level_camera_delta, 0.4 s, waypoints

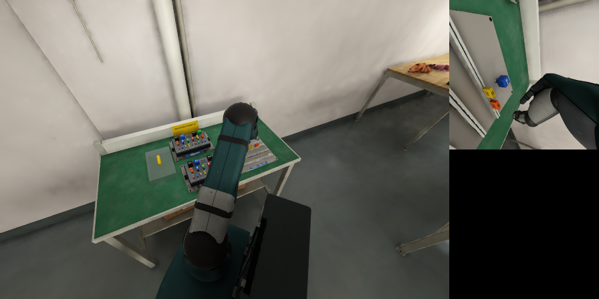R 199 707 790, 61 75 25, -39 1 92, 10, tips 15 30 124, 15 65 125, 6 44 74. Base. Head -68 46. Camera 1618, 0 72 69, 100 0 0

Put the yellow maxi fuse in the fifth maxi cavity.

R472565489500498501501t500500500i500500500m500500500 E501500
